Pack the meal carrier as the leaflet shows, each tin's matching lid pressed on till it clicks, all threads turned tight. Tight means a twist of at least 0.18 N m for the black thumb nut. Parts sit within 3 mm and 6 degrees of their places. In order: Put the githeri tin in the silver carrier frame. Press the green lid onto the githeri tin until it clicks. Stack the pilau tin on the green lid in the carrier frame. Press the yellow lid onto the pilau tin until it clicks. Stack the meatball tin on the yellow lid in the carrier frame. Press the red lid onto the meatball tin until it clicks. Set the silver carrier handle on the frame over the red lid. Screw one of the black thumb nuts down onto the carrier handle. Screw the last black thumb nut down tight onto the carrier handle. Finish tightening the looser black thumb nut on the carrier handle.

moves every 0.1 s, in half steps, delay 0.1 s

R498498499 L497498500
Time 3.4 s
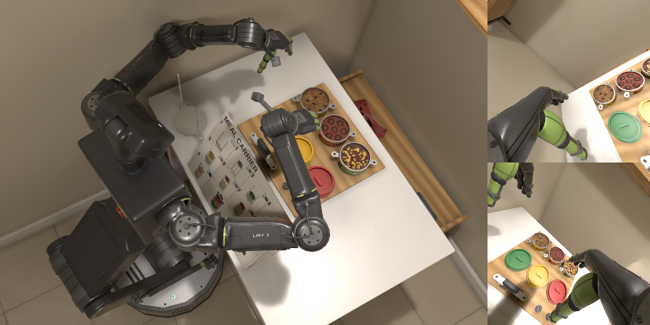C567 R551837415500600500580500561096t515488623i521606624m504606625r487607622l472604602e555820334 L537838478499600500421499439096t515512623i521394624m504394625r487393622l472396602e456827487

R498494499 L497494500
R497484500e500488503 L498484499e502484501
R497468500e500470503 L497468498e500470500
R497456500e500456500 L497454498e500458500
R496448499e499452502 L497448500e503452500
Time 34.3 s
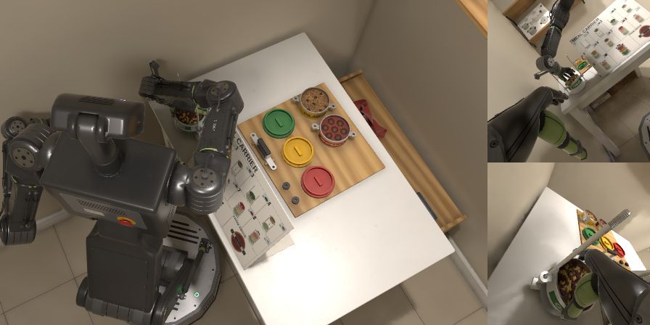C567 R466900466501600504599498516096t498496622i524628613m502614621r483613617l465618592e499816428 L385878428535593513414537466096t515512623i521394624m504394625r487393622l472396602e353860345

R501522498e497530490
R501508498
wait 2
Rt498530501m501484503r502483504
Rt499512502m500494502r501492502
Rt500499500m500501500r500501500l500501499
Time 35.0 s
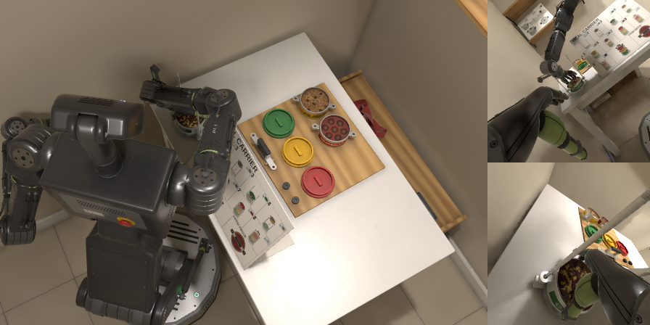C567 R466904466502600504599498516096t498496621i524628613m501615621r482613617l465618592e499823426 L385878427535593513414537467096t515512623i521394624m504394625r487393622l472396602e352861345

R502500497t501497500i500503498m500503498r500503498l499503497
Rt502495499i500505496m500505496r500504497l498504495
R501496498t506483493i499505494m501510492r502507494l501505495
R500486497t511477488i498502497m502508494r503509494l503504495
R500472497t512484493i498496500m502504496r504507496l505501499
R501448498t510492497i498495501l505497504
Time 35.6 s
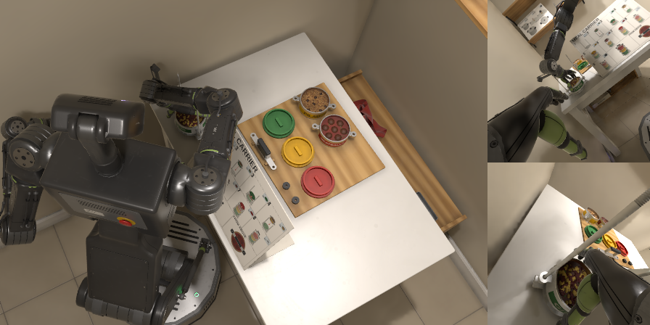C567 R466902466501600504599498516096t506477614i523630610m503625614r485622610l467624585e499823426 L385878428535593513414537466096t515512623i521394624m504394625r487393622l472396602e352861345

R502426497r502501500
R502408497t505494498i499497501e522448511
R501396498e519442511
R501390498e517438510
R500392497e513426509
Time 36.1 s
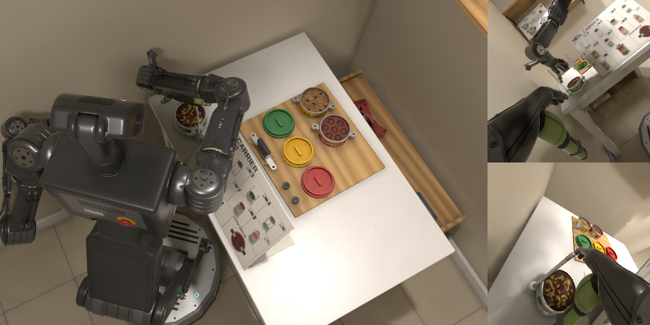C567 R466880466501600504599498516096t515470613i521624612m503624613r487624610l471620589e505812428 L385878428535593513414537467096t515512623i521394624m504394625r487393622l472396602e353860345

R501392498e503404510
R501396498e500390503
R501416496e497404498
R501444496e492438497
R502472497e498466496
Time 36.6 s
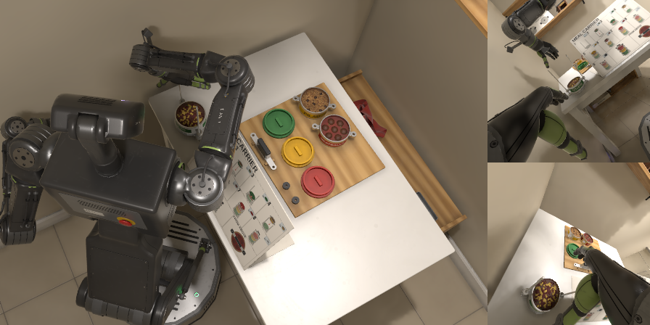C567 R466854466501600504599498516096t515469613i521624612m503624613r487624610l471620589e506788429 L385878427535593513414537467096t515512623i521394624m504394625r487393622l472396602e352861345

R503490500
hold
R501498498
R504498498t500505503i500493505m501495505r500495504l501495505
R519498501500498500500t500511507i500487509m501489509r500489508l501490509
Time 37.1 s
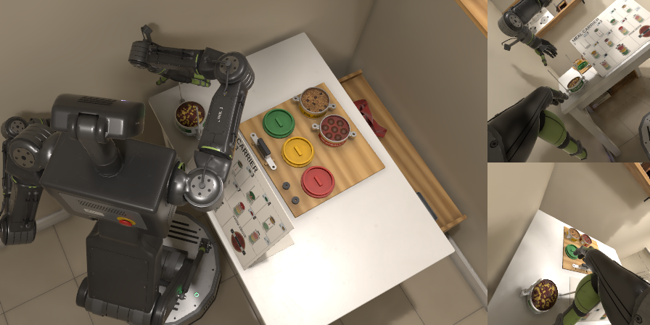C567 R466852466501600504599498516096t515469613i521624612m503624613r487624610l471620589e505783429 L385878428535593513414537466096t515512623i521394624m504394625r487393622l472396602e353861345

R539498508500496500500t500512507i500487509m500488509r500489508l501490509
R573498518500492500500i500487508m500487508r500488508l501489508
R605498525500488500500i500487505m500486504r500488505l501490507
R621498530499488502500t501502501i500486503m500487502r500487503l500489507e585486463
R621498530499488502500t500505503m500488501r500488501l500492505
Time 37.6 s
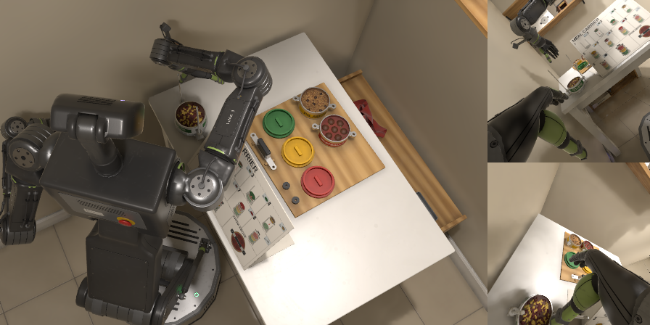C567 R484852471501600503597498523096t515482620i521603625m504605625r487606621l472605602e517782425 L385878427535593513414537467096t515512623i521394624m504394625r487393622l472396602e352861345

R621502527498488499500t500510504i500487500m500487500r500487500l500493504
R619510519498486499500t500512503i500487500m500488500r500488500l501491504
R615528503500486500500t500512502i500487500m500488500r500488500l501490504e569508451
R607546488501486498500t500512500i500487500m500488500r500488500l500489502e567516447
R599562472501486498500t500513500i500487500m500488500r500488500l500488501e563526446
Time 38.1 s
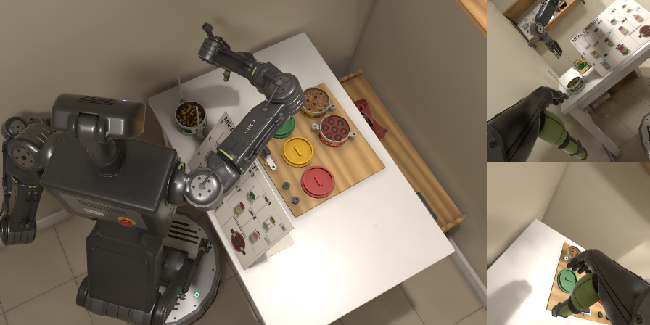C567 R516857475500600501594499535073t515496624i521584625m504586625r487587621l473590609e537782413 L385878428535593513414537466096t515512623i521394624m504394625r487393622l472396602e353860345

R589572460500488500500t500512500i500488500m500488500r500488500l500490500e558532446
R585576457500488500500t500513500i500490500m500488500r500488500l500490500e550530447
R580578456500488500500t500512500i500496500m500495500r500493500l500490500
R576582458498488499500t500512500i500497500m500495500r500495500l500497500e543552447
R567584464500488500500t500511500m500497500r500497500l500496500
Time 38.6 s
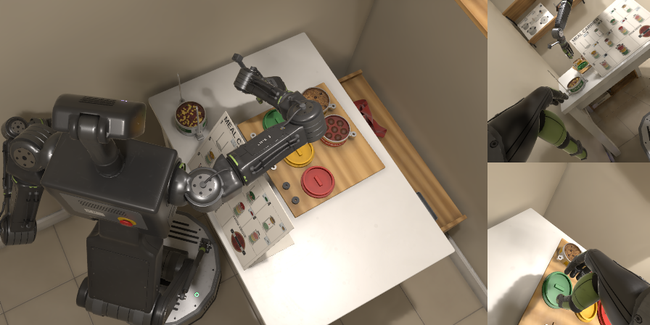C567 R539878465500600500589500546039t515515624i521569625m504570625r487571622l473573610e552790399 L386878427535593513414537466096t515512623i521394624m504394625r487393622l472396602e353861345

R549586473500492500500t500502500i500498500m500498500
R527578482t501514497i500491498m500494498
R510556493t500502500i500499500m500499500
R501532498t501514497i500495499m500496499
R499512502t500498501i500505501m500502501
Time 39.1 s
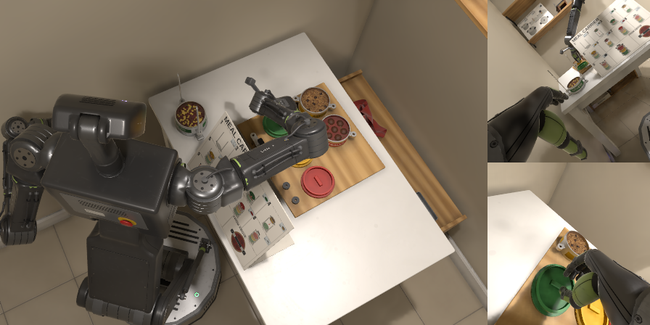C567 R549897460500600499586500551022t515528623i521563624m504565625r487568621l473570610e555803393 L386878427535593513413537466096t515512623i521394624m504394625r487393622l472396602e353860345

R498502499
Rt499495502
hold
Rm500501500
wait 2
R497498500
hold
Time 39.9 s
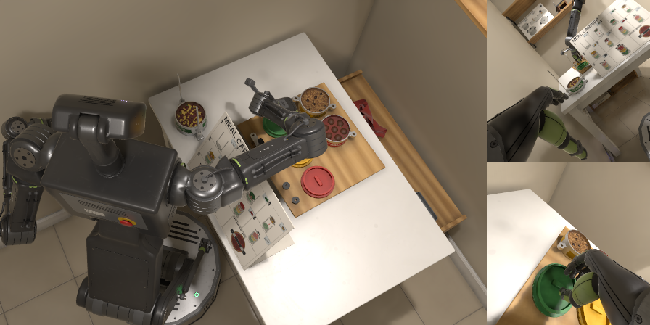C567 R548899460501600500586500550026t515527625i521567625m504567625r487568621l473570610e555804393 L386878427535593513413537467096t515512623i521394624m504394625r487393622l472396602e353860345

hold
hold
R500508500
R498520499
R498530499
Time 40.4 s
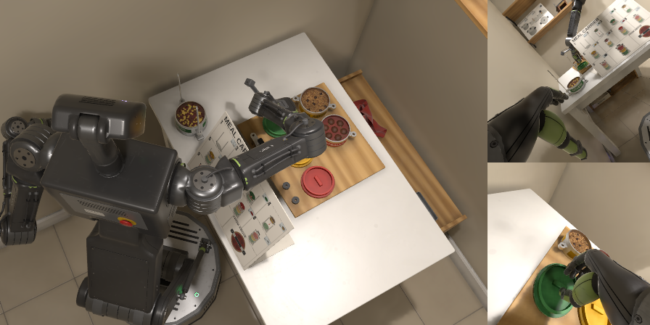C567 R548900460501600500586500550026t515527625i521567625m504567625r487568621l473570610e555804394 L386878427535593513413537467096t515512623i521394624m504394625r487393622l472396602e353860345

R498532499e490516510
R500524500e491512509
R498514499e493504510
R498506499e497504505
hold
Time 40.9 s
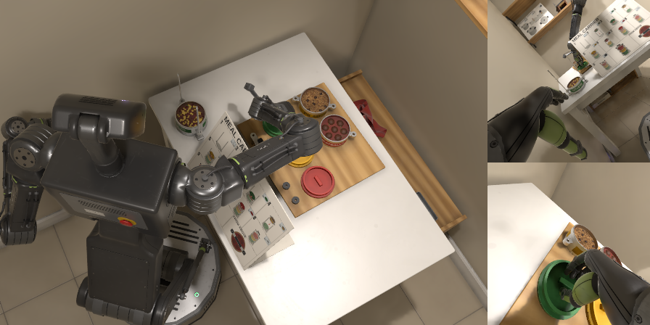C567 R548906461501600500586500551026t514527624i521567625m504567625r487568621l473570610e552808396 L386878427535593513413537466096t515512623i521394624m504394625r487393622l472396602e353860345

Rt501499500
hold
Rt501505500i500496500m500495500r500495500l500495500
hold
Ri500496500m500495500r500495500l500494500
Rt501506500i500496500m500495500r500495500l500494500
Rt501506499i500496500m500495500r500495500l500494500
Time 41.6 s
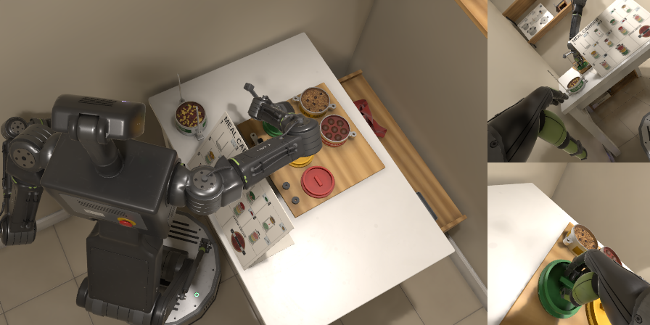C567 R548906460500600500586500551020t514529625i521564625m504563625r487563622l472565610e552808396 L385878427535593513413537467096t515512623i521394624m504394625r487393622l472396602e353861345

Rt501507499i500496500m500495500r500495500l500494500
Rt501508499i500495500m500495500r500495500l500494499
Ri500495500m500501500r500495500l500494499
Rt500501500i500495500m500501500r500495500l500495500
Rt500503499i500499499m500498499r500499500l500498500
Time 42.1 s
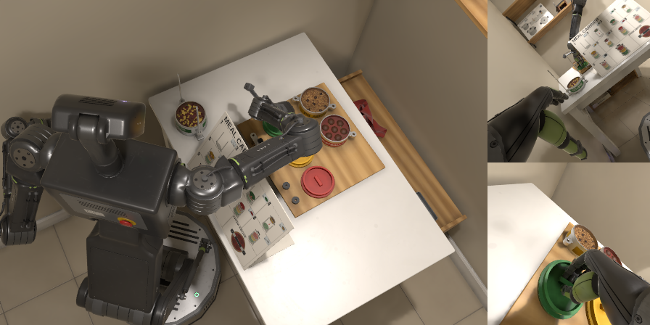C567 R548906460500600500586500551010t515533625i521558626m504558626r487556622l472556609e552808396 L385878427535593513413537467096t515512623i521394624m504394625r487393622l472396602e353861345

Rt501508498i500497499m500496499r501498499
Rt501515496i500495498m500495499r501497499
R500500497t502517494i500493497m500496498
R500494497m500495498r500497499
R500482497t501516495i499492498m500494498r500496498l500499500
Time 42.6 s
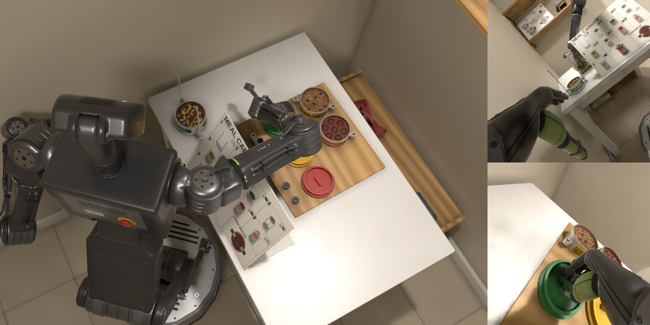C567 R548906460500600500586500551008t515534625i521557625m504557626r488555622l472554609e552808396 L385878427535593513413537467096t515512623i521394624m504394625r487393622l472396602e353861345

R500460500i499491497
R500444500i499490497r500498499
R500448497
R498464499
R498480499
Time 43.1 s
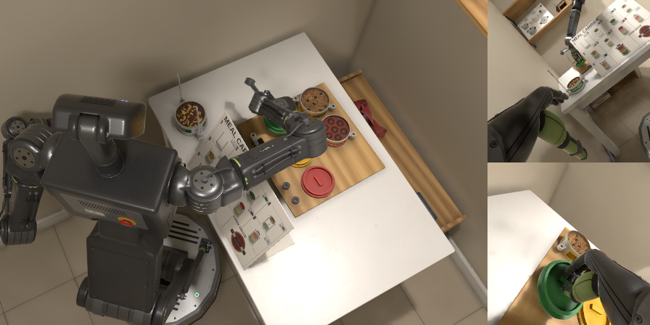C567 R548897460501600500586500550007t516535625i521557626m503556626r487553621l472553609e555803393 L386878427535593513413537467096t515512623i521394624m504394625r487393622l472396602e352861345

hold
hold
Rt499515495r501499500
R498496499
R497482500e500484503
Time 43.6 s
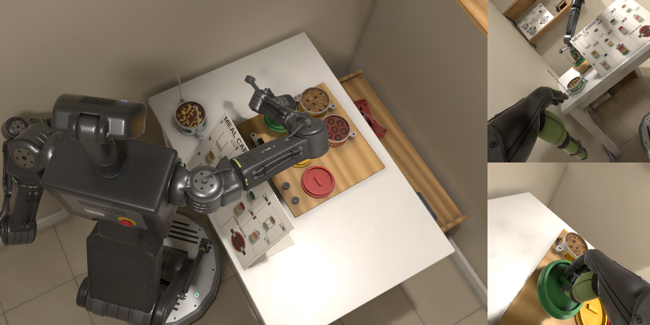C567 R548895460500600500586500550007t516535625i521557626m503556626r487554622l472553609e556802392 L386878427535593513413537467096t515512623i521394624m504394625r487393622l472396602e353861345

R493462503 Le497498500
R472434512500498500500
R451412524
R432408530500498500500
R423410536500498500500t498515495
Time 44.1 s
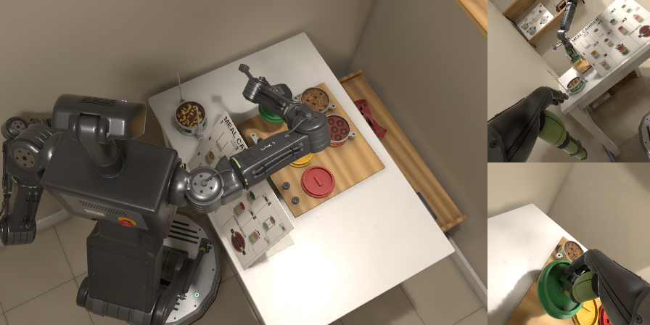C567 R541880464500600500586500551007t516535625i521557626m503556626r488554622l472553609e555795394 L386878427535593513413537467096t515512623i521394624m504394625r487393622l472396602e352860345

R422416538500496500500
R422416538e465462542
R420418534500498500500e459458544
R415422530500498500500e453460545
R404436515500498500500
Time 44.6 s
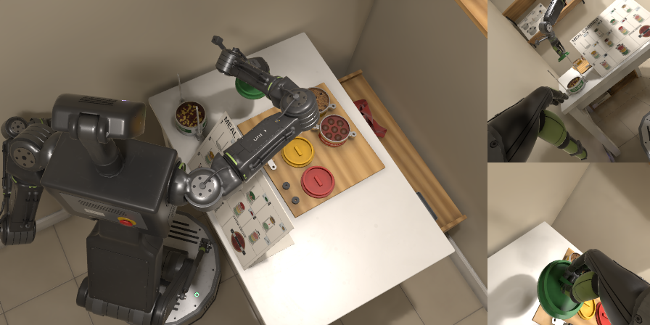C567 R520858474500600501585499553007t516535625i521557626m503556626r488554622l472553609e547785404 L386878427535593513413537466096t515512623i521394624m504394625r487393622l472396602e352860345

R395452496502498501500
R390474478502496501500
R389490466e444490541
R390500458500498500500e438492542
R391500460
